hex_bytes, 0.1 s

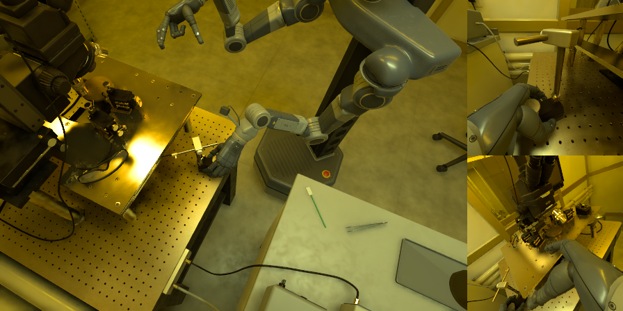R -149 565 680, 11 51 -85, -99 4 -10, 96, tips 15 -12 123, 23 106 124, 6 106 125, -10 40 66, -21 39 60. L -69 861 422, -60 79 6, 20 8 98, 43, tips 20 -27 123, 22 -87 125, 4 -84 126, -12 -82 121, -28 -80 109. Camera 1665, 2 89 46, 100 -2 0

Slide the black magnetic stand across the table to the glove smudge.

8018038028008008000008008008008008008008008008008008008008008008007FA8457F98457F579DB4E800800800800800800800800800800800800800800800
